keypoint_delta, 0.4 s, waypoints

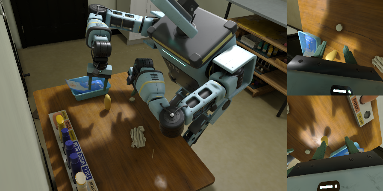R -173 730 953, -13 99 -8, -98 -14 -14, 60. L -8 765 1010, -25 90 36, 40 43 -81, 55. Base. Camera 1598, 5 62 78, 100 -7 0

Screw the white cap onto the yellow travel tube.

R526538526523492547539515495 L483544584508495415593551440 B501501501
